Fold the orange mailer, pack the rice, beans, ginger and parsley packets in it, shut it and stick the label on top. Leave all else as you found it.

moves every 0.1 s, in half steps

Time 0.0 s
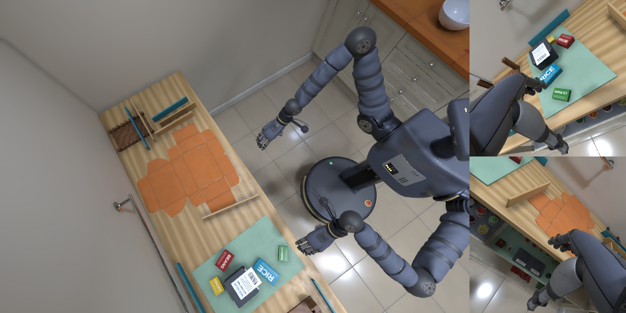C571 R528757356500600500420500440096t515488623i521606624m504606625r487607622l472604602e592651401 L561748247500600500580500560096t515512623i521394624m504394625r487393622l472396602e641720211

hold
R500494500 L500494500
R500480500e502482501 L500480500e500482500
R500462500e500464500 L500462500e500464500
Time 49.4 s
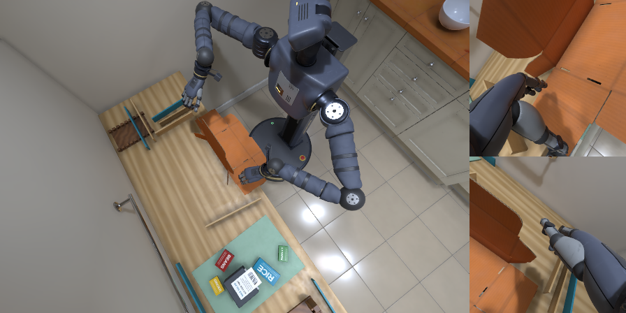C571 R441734398506599490426498433000t564596579i523580605m505584611r486578606l468568591e448697497 L505781321507600502600493506096t515512623i521394624m504393625r488394622l472397603e595718281

R498586558504494506500 L489460543497532501500
R501588557502494505500 L488458545497532501500
R502582554502494505500 L490462542497530501500
R502550534 L493476525500520500500
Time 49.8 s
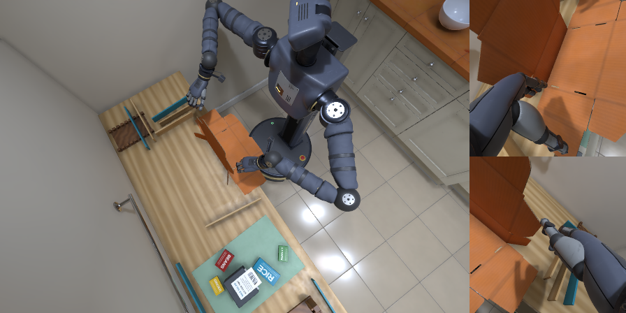C571 R441752410503600493429497429000t564596579i523580605m505584611r486578606l468568591e459701511 L502772329506600498598494484096t515512623i521394624m504393625r488394622l472397603e590715280

hold
R501502498
hold
hold
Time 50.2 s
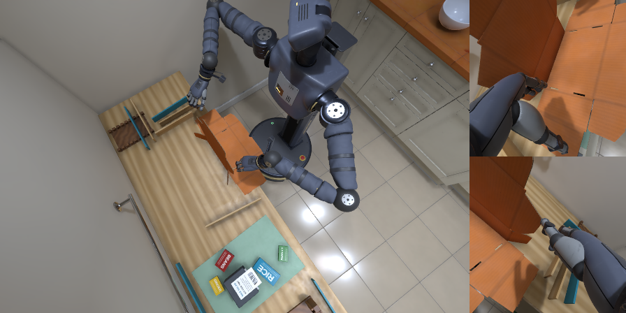C571 R441753410502600493429496429000t564596579i523580605m505584611r486578606l468568591e460702512 L502772329507600499598493482096t515512623i521394624m504393625r488394622l472397603e589715280

hold
Rt502497502i500501502m500500501
Rt512478515i499506511m500503504r500501502
Rt506447533i499517517m500510509r500508508l501505506
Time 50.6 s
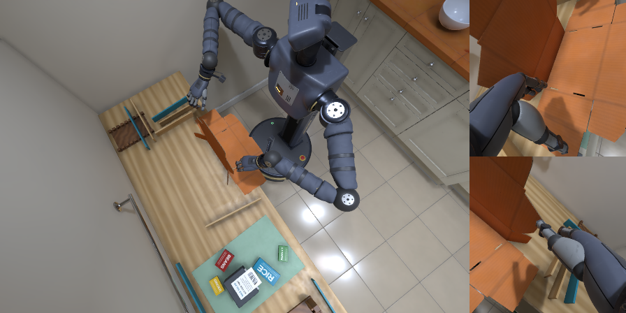C571 R441753410502600493429496430000t572583589i522586614m505586614r486579607l468569592e460702512 L502772330507600499598493482096t515512623i521394624m504393625r488394622l472397603e589715280

Rt478420541i499526513m500517511r501518514l503518513
Rt443416528i499518506m499516509r501520512l503533509
Rt452446512i499505502m499508505r501516506l503528503
Rt468472499i499498501m500505502l501516497
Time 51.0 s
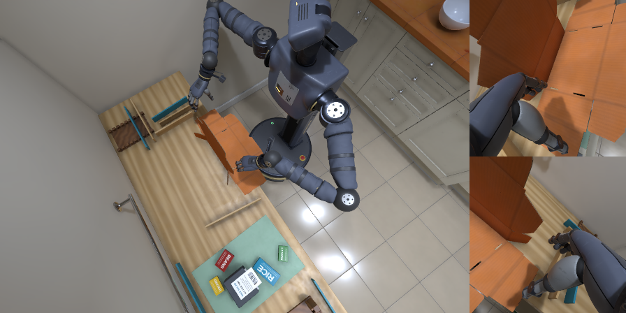C571 R441753410502600493429496430095t524495625i521607624m504604625r487603621l471603602e460702512 L502772330507600499598493482096t515512623i521394624m504393625r488394622l472397603e589715280

Rt487489497r500504501l501503499
Rm500502500r500503500
R507518494499498502500t497505500i500496500m500492500r500495500l501494504 L490504507500508500500
R517550486499494508500t499506501i500496500m500489500r500493500l501492504 L474508519499522497500
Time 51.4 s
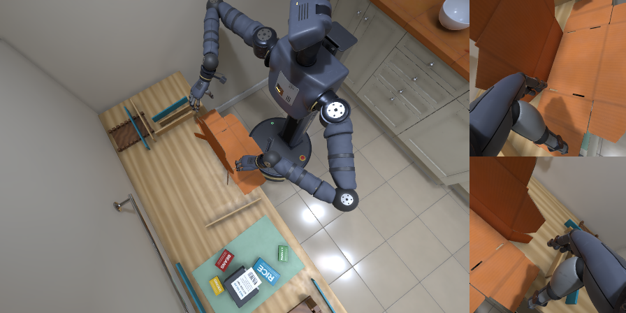C571 R442755409501600492430495429093t515492624i521599626m504601625r488602622l472601604e460702512 L501773331507600499597493478096t515512623i521394624m504393625r488394622l472397603e588715280

R525572478497492512500t500513501i500491500m500488500r500488500l501493504 L461512524499532497500
R529578476497490512500t500513500m500488500r500488500l500495503 L458514525499536497500
R534572478494488513500t500511500i501495498m500488500r500488500l500491503 L463514525499534497500
R538562480490486513500t500511500i500493499m500488500r500488500 L467512525499530497500
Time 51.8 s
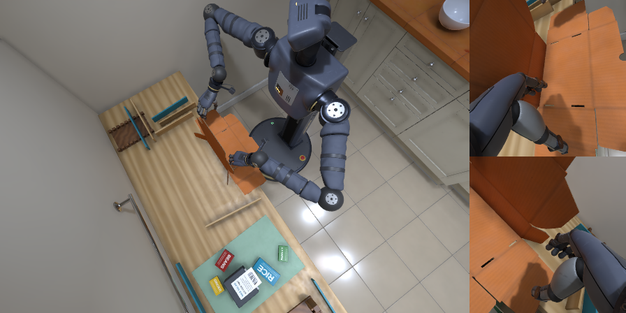C571 R448771404493599488437486424066t515506624i521591626m504585625r488587622l472591608e456707507 L492776336509600496588490454096t515512623i521394624m504393625r488394622l472397603e576716281

R542552484488482512500t500511500i500490500m500490500r500488500l500491501 L472512523498528499500
R546544486486478511500t500509500i500488500m500495500r500495500l500493500 L476512520498524499500
R553536489482474510500t500503500i500496500m500497500r500496500l500494500 L478512519500522500500e464500508
R561530490480472511500t500502500i500495500l500496500 L481512518500520500500
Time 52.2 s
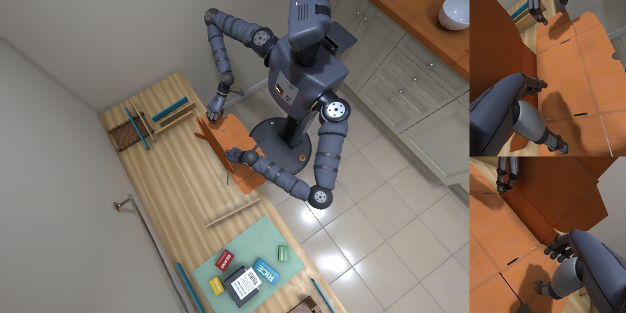C571 R459781400488596475452473416048t515516625i521580626m504578625r488578622l472582609e456713506 L487778340508599493578489439096t515512623i521394624m504393625r488394622l472397603e566717282

R567528493480470511500t500505499m500497499 L484514515498518499500
R572526495480470511500t500501500m500499500e506520501 L484516515498516499500
R576524497480472511500 L487520514500514500500
R579520494475474511500 L489524510500510500500
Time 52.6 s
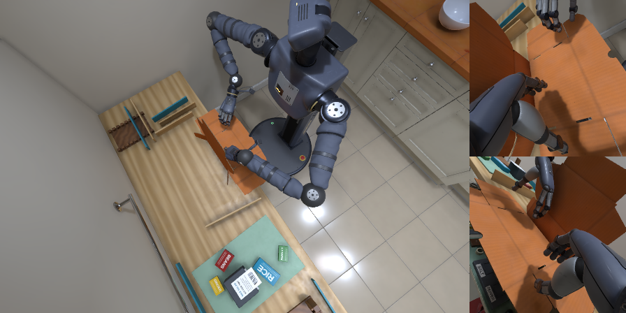C571 R475786399488590458473457414044t515517624i521577626m504577625r488577622l472580609e458718507 L484782343508599492571488430096t515512623i521394624m504393625r488394622l472397603e560719284

R583516496472478509500 L493528506500506500500
R585510497470480508500 L497534503500504500500
R574514496475484506500 L499538502500502500500
R555522494480488504500 L500538500
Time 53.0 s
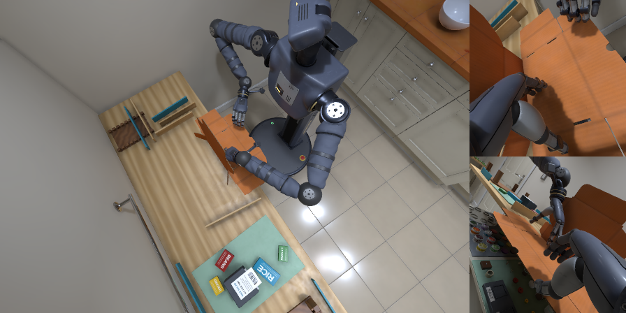C571 R492789398490580440487439421045t515517625i521577626m504577625r488577622l472580609e460727506 L483790344508599491569488428096t515512623i521394624m504393625r488394622l472397603e558723286

R529530493486494502500 L500536500
R504536491 L500534500
R486530487 L503532499m500499501
R474516484502500496500e488502483 L506534496
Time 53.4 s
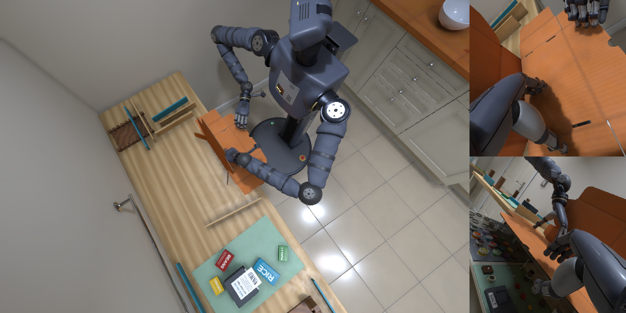C571 R493795395491577436489436424045t515517625i521577626m504577625r488577622l472580609e461734502 L482793344504600493569492428096t515512623i521394624m504397623r488394622l472397603e559726287

R471498482505500489500i500501500m500501500r500501500 L506534496
R470480484508504477500
R473470486512506473500t500498500i500502500m500502500r500502500l500502500 Lm499496503
R475466487514506473500 Lm499495503
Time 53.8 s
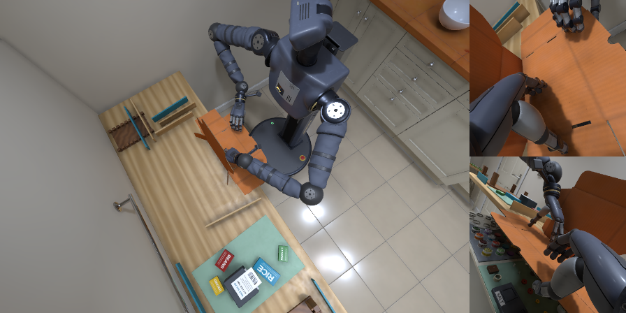C571 R489792393500581441478442421049t517514625i521578626m504578625r488578622l472580609e458730501 L482793345503600494569494428096t515512623i521394624m505397623r488394622l472397603e560726286

R476468485517506477500t498498500i500504500m500504500r500504500l500503500
R478470481520508480500l500503500 Lm499493503
R479472479522506486500t497499499i500505500m500505500r500505500l500505500 Lm499492503
R477474479524504491500t497502499 Lm499491503
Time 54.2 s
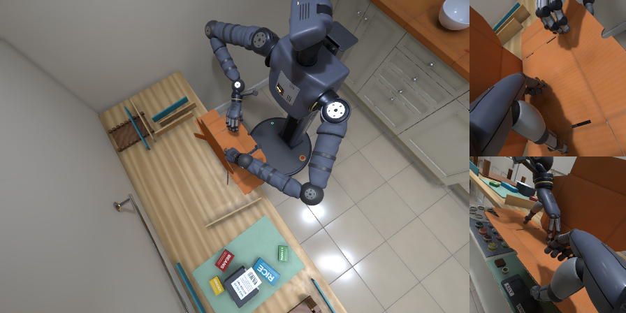C571 R486786390510587453467458416062t516505624i521582626m504582625r487583622l472585609e454724500 L482793345502600495569495428096t515512623i521394624m504397625r488394622l472397603e560726286

R473476477522504495500t497501500i500505500m500505500r500505500l501503501 Lm499490502
R471482476522506495500t497503500
R469484475522506499500t498502500i500505500m500505500r500505500l500504499 Lm499489501
R470486473522506505500t498504500l500504499e464478444
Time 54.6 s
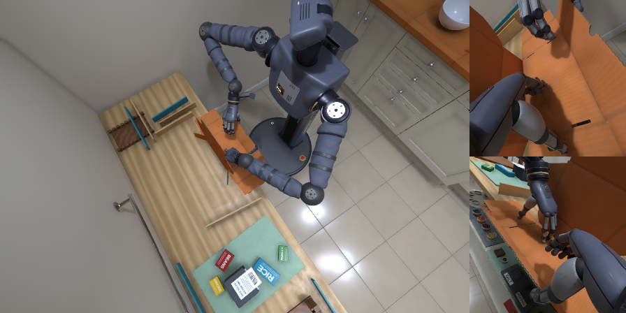C571 R481782386511594468461475411072t515501624i521588626m504588625r487589622l472590609e448720492 L482792344502600495569495428096t515512623i521394624m504397626r488394622l472397603e561726286

R468490473520508509500t498501501i500505500m500505500r500505500l500506498e465482441 Lm499488500
R468492473519508511500 Lm500487499
R467496472519508511500t498500501i500505500m500505500r500505500l500504498
R465498471518506513500t498504501m500504500 Lm499487499
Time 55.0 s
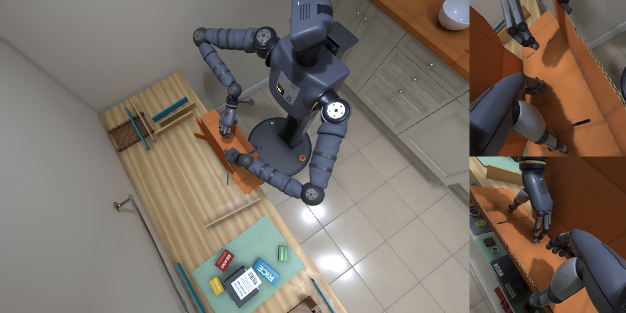C571 R476780381503598481457484411086t514493623i521594626m504594625r487594622l473594607e441717479 L482793344502600495570495428096t515512623i521394624m504396626r488394622l472397603e561726286

R464502473519506511500t499503501i500505500m500505500r500505500l500504498 Lm499486498
R464506473521504507500t499505502m500504500
R469508477519506502500t500503502i500505500m500505500r500505500l499506497 Lm499486498
R473510486519512497500l499506497 Lm499486498
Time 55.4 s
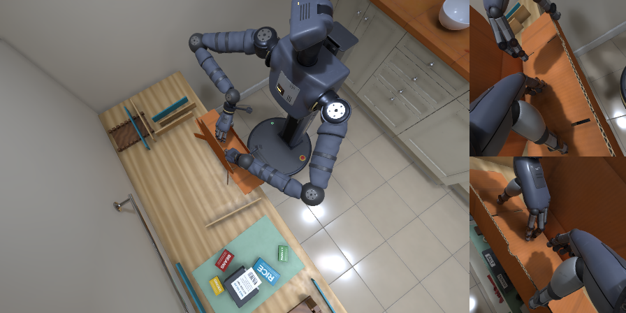C571 R471780377499600496453496412095t513490624i521600626m504600625r487600622l473596606e438714468 L482793344502600495570495428096t515512623i521394624m504395625r488394622l472397603e561726286

R478514495518516495500t501503501i500504499m500505500r500505500l499506497e491486461 Lm499486498
R482516496517518492500l499506497e494492464
R485518495516516490500t501502501i500503499m500504500r500504500l499505497e497496468 Lm499485499
R489520495516512490500t501503501m500502500e497500472
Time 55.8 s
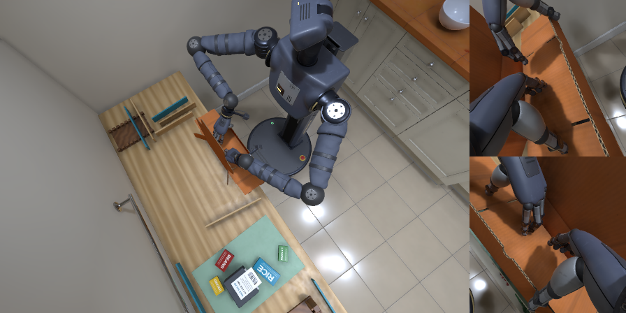C571 R469783377506600508443510418096t513487623i521604625m504604625r487605622l472600604e436712460 L482793344502600495570495428096t515512623i521394624m504395625r488394622l472397603e561726286

R491524496516510490500t502503501i500502499m500502500r500502500l500504498
R494526495516508490500
R497528497512506492500
R500530500510504493500t503507502i500501500 Lm498484498
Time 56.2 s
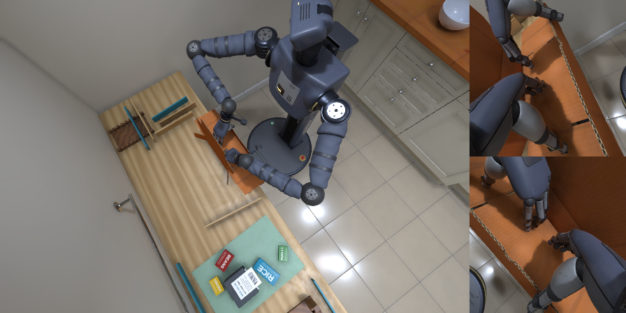C571 R470786377513598517440522423096t514485622i521605624m504606625r487606622l472604602e436712455 L482793344502600495570495428096t515512623i521394624m504395625r488394622l472397603e561726286

R504528506506502496500t503508503
R508518510
R512512512
R510514511
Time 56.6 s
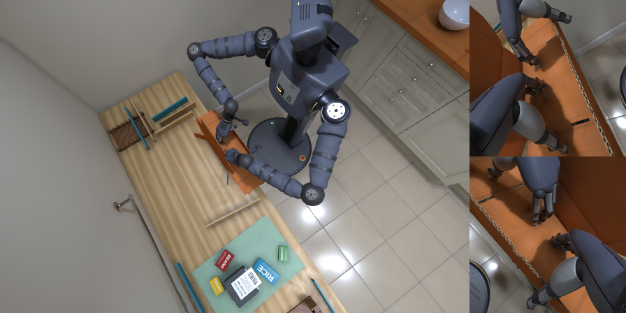C571 R473789379515597519440524424096t516489624i521606624m504606625r487606622l472604602e436714454 L482793344502600495569495428096t515512623i521394624m504395625r488394622l472397603e561726286

R506520507
R497524503
R493522501t499503500
hold
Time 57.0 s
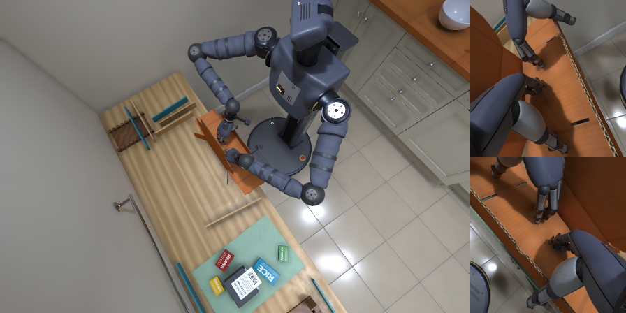C571 R474790380513598517440522423096t517491624i521606624m504604625r487606622l472604602e437716455 L483793344502600495570495428096t515512623i521394624m504394625r488394622l472397603e561726286

R493518501503500497500t499502500m500502500
Rt499500500m500503500
Rt498500500
R494516504t498500499m501505501 Lm499485498
hold
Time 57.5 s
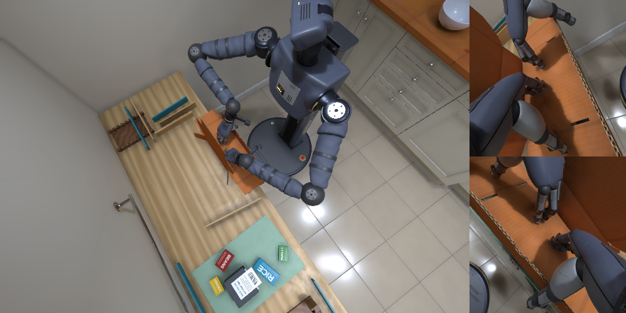C571 R474790380513598517439522423096t516490623i521606624m504604625r487606622l472604602e437716454 L483793344502600495570495428096t515512623i521394624m504394625r488394622l472397603e561726286

Rt499503500m501505501 Lm500485499
Rm501506500
Rt498503501m501506500
Rm501507500
hold
Rm501507500 L500534500
Rm501507500 Lm500484498
Rm501508500
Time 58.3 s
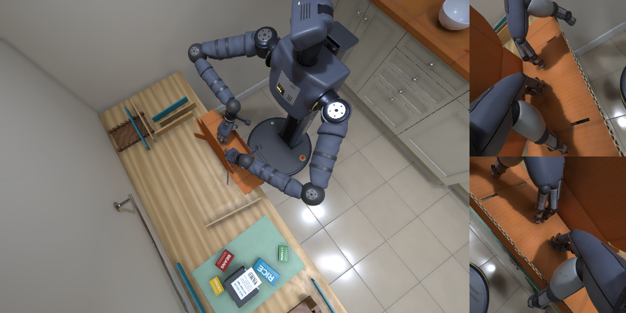C571 R474790380513598517439521424096t516492623i521606624m504605626r487606622l472604602e437717454 L482793344502600495570495428096t515512623i521394624m504394625r488394622l472397603e561726286

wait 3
Rm501509499
Lm499484497e487526514
Le496552523
Rm501510499 Lm499483497e503566528
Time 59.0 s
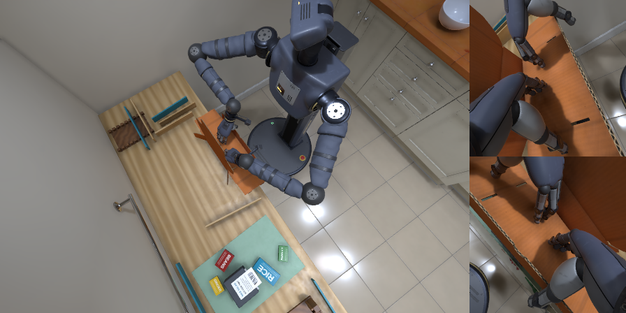C571 R474790380513598517439521424096t516492623i521606624m504605626r487606622l472604602e437716454 L483793344502600495570495428096t515512623i521394624m504394625r488394622l472397603e563731287

Le500570533
Lm499484498e501570538
Rm501510498 Le498570543
Rm501511498 Lm499485498e497568547
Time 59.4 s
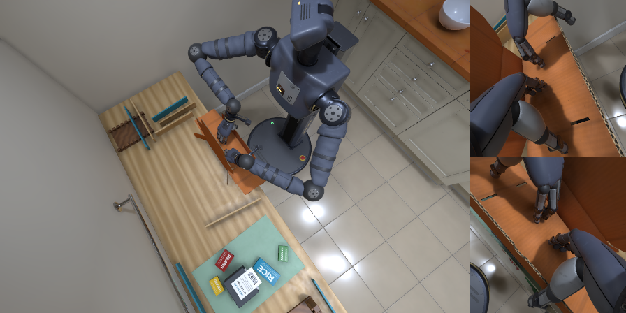C571 R474790380513598517439521424096t515492623i521606624m504605626r487606622l472604602e437716454 L483793344502600495570495428096t515512623i521394624m504393625r488394622l472397603e567745293

Le495566550
Le494566557
R491518500 Le493564560
Rm501511498 L498532504e489560563
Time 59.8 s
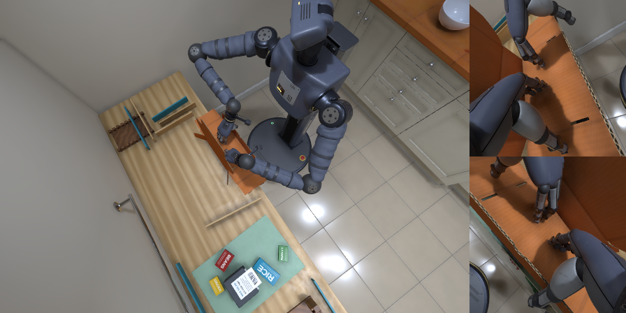C571 R475790380513598517439521424096t515492623i521606624m504605625r487606622l472604602e437717454 L483793344502600495570495428096t515512623i521394624m504393625r488394622l472397603e569758304

Lm499486499e487556569
Lm499486499e485554572
Rm501512498 Lm499488499e486536555
Rt499501500 Lm499491499
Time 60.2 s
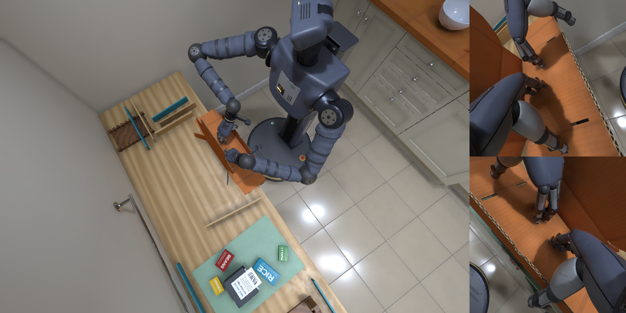C571 R474790380513598517439521424096t515492623i521606624m504606625r487606622l472604602e437717454 L483793344502600495570495428096t515512623i521394624m503386624r488394622l472397603e569768316

Rm500512499 Lm500495500
Lm500500501
Lm501505503
Li500501500m501509504
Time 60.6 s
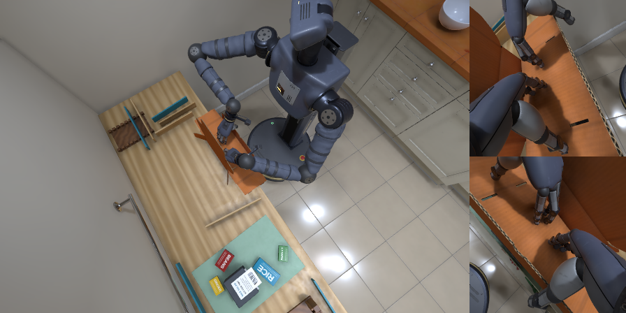C571 R474790380513598517439521424096t516492623i521606624m504605625r487606622l472604602e437716455 L482794344502600495569494428096t515512623i521394624m503379622r488394622l472397603e569768317

Rm500513498 Lm501512504
Lm502514505
L502528496m502516505
Rm500514498 Lm502517505
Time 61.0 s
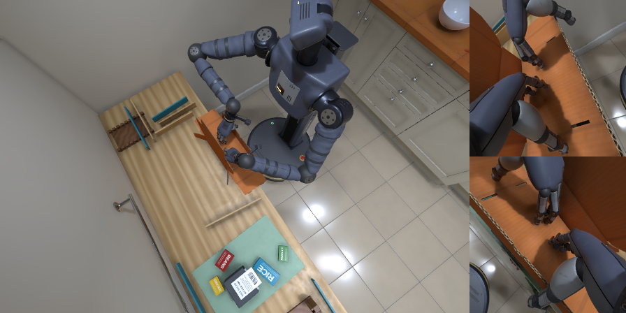C571 R474790380513598517439521423096t516491623i521606624m504605625r487606622l472604602e437716455 L482793345502600495569495428096t515512623i521395624m503381622r488394622l472397603e569769317

L504510495m502520505
L506482496m502522505
Rm499514497 L505456498i500499500m502523505
L503438499496498494500m501508501
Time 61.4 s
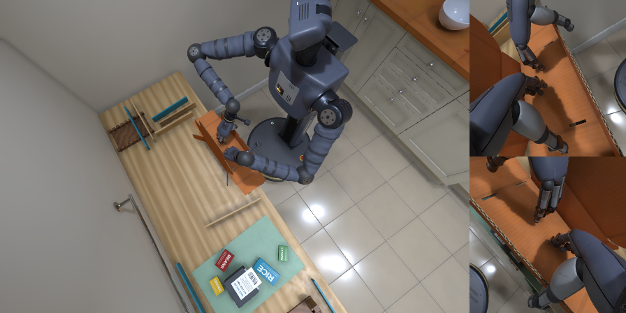C571 R474790380513598517439521423096t515491623i521606624m504610624r487606622l472604602e437716455 L484787345507599492569490428096t515512623i521394624m505403628r488394622l472397603e566767315

Rm499510498 L508436497501492498500m500495498
Rm499507499 L516442494504486500500m499491498
Rm500505500 L525448487509478500500m499492498e513500495
Rm500504500 L532452482511472500500
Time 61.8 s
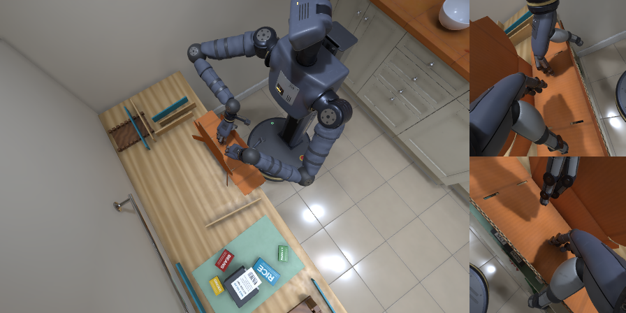C571 R474790380513598516439521423096t515491623i521606624m504612624r487606622l472604602e437716455 L488774343507600498578493438096t515512623i521394624m504395625r488394622l472397603e566765313

Rm500503501 L535462476513468501500
Rm500502501 L533470471514468502500
Rm500501501 L529480465517468501500
Rm500500501 L526490457520468500500
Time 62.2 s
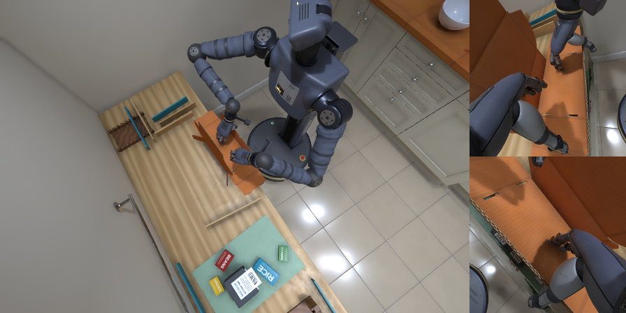C571 R474790379513598516439520423096t515491623i521606624m504611624r487606622l472604602e437716455 L496767337504599511591501458096t515512623i521394624m504394625r488394622l472397603e576767312

Rt500501500m500499501 L521502448521468498500
Rm500498502 L517512442521470496500
Rm500497502 L516518439522472495500e542508510
Rm500497502 L515520437521470496500e538508513
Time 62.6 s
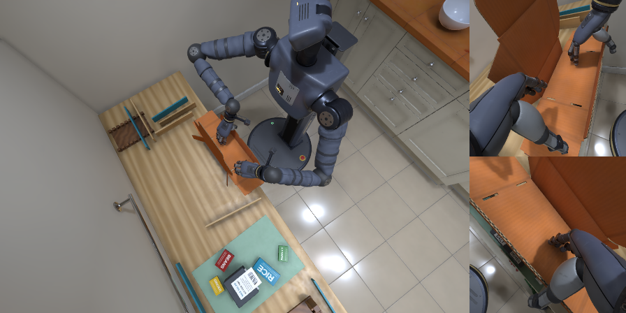C571 R473790379512598516439520423096t516492623i521606624m504610625r487606622l472604602e437716455 L500769326502596528598504481096t515512623i521394624m504394625r488394622l472397603e587768313

Rm500496502 L515522437521470496500e536506512
Rm500496502 L515522437522472495500e533502510
Rm500495502 L508524438520472496500
Rm500494502 L499524445517474497500
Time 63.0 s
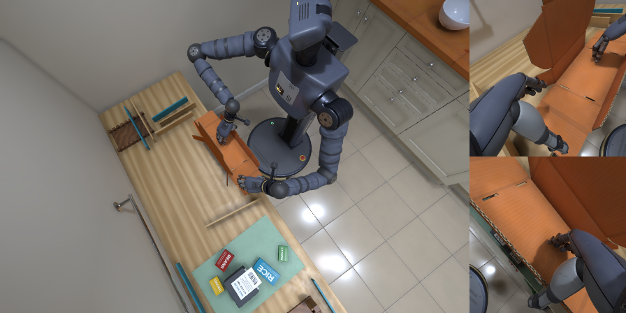C571 R473790379512598516439520423096t516491623i521606624m504610625r487606622l472604602e437716455 L503774313496590542600503503096t515512623i521394624m504394625r488394622l472397603e593769316

Rm500494502 L482524452515480496500
Rm500493502 L461524460512484497500
L439526470507488499500
Rm500492502 L421526480503494499500
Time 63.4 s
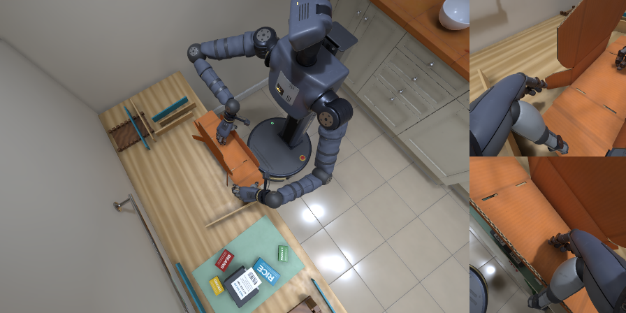C571 R473790379512598516439520423096t516491623i521606624m504609625r487606622l472604602e437716455 L496778306493587549599500513096t515512623i521394624m504394625r488394622l472397603e588769315

Rm500492502 L418526492
Rm500491502 L427524507
Rm500491502 L454522525
Rm500491502 L484518541499504502500
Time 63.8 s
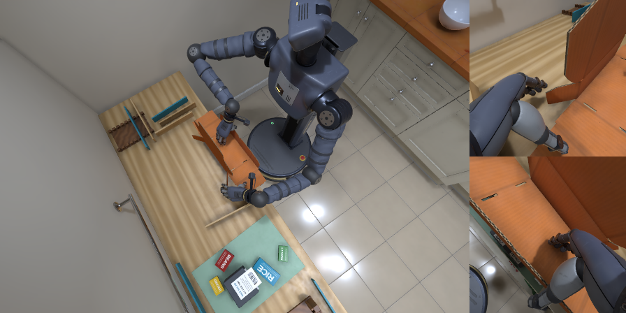C571 R473790379513598516440520423096t516491623i521606624m504608625r487606622l472604602e437716455 L481784308493587549599500513096t515512623i521394624m504394625r488394622l472397603e576769316

Rm500491502 L515514535500506500500
Rm500490502 L537508519500510500500
L551506508500512500500
Rm500489502 L556504508500514500500e540504503
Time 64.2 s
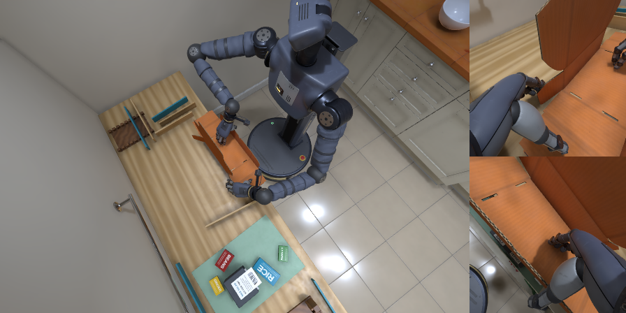C571 R473790379513598516440520423096t515491623i521606624m504608625r487606622l472604602e437716455 L489785312497587550600500506096t515512623i521394624m504394625r488394622l472397603e582770317

L554502518500514500500
Rm500489503 L548500530500512500500
L539500540i500501500
Rm500490503 L529502548
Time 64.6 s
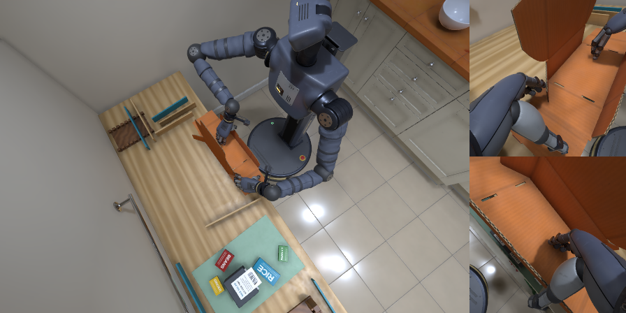C571 R473790379513598516440520423096t515491623i521606624m504605625r487606622l472604602e437716455 L499785319500587549600501499096t515512623i520393623m504394625r488394622l472397603e591772320

L518502539i501502501
L507502519i502503501
Li502504502
L499500502i503505502
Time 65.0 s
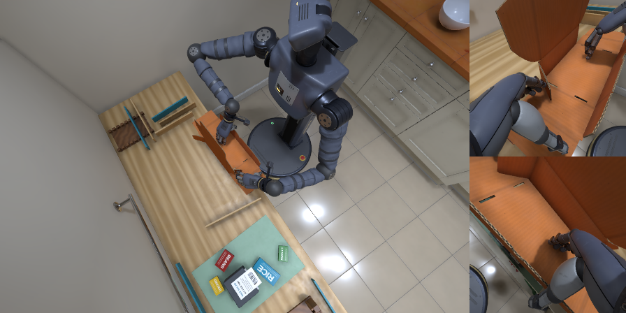C571 R473790379513598516440520423096t515491623i521606624m504605626r487606622l472604602e437716455 L501785323500587549600501500096t515512623i520392623m504394625r488394622l472397603e594773322

Rt501501501m499493502
Li503505502
Rm499494502
Rt502503501 L501502512501498498500
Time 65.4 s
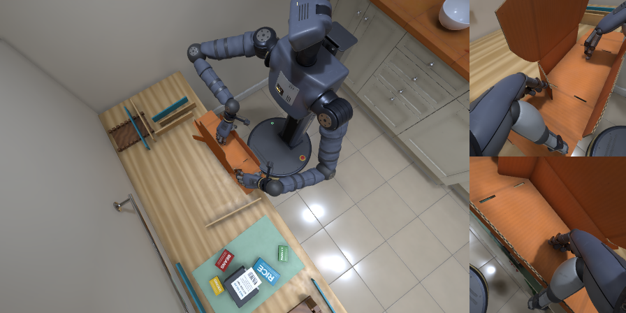C571 R473790379513598516440520423096t515490623i521606624m504605626r487606622l472604602e437716455 L501785323500587550600501500096t515512623i521395625m504394625r488394622l472397603e594773322

Rm499494501 L508502532501492498500
L507504543500484500500
Rm499495501 L500504539500474500500i501501500
L489502530500468500500t500498501i500503501m500503500r500502500l500501500e511520553
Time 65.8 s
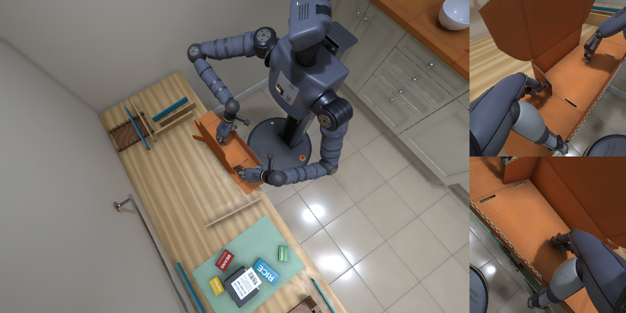C571 R473790379513598516440521423096t516491623i521606624m504605625r487606622l472604602e437716455 L502786330494587549599500512096t515512623i522398625m504394625r488394622l472397603e599775329

Rm499495502 L476502520500466500500
L463504514502464501500t503492502i499501499m500506500r500504500l500504502
Rm501496502 L454508510502464501500t506490504m500506500r500504499
L451510515500468500500t508483505i500502499m500505500l500502501
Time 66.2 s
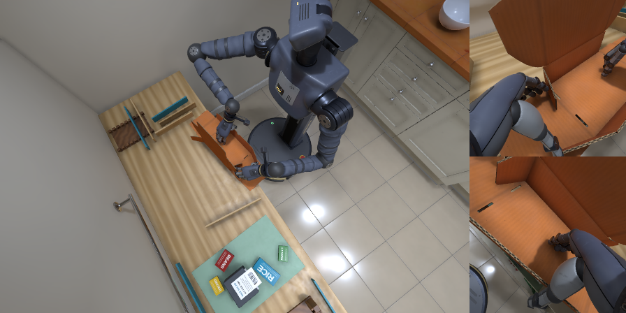C571 R473790379512598517439521424096t516491623i521606624m501602626r487606622l472604602e437716455 L494786333480587546592500540096t506515620i520403626m504401625r488399622l473404606e596779339

Rm503499501 L451510526500472500500t509489505i500502499m500505500r500504500
Rm503502501 L454508539499480502500t509491503r500505500e472512538
Rm503504501 L457506551501490503500i502499500e479506517
Rm504506501 L457506562e479502502
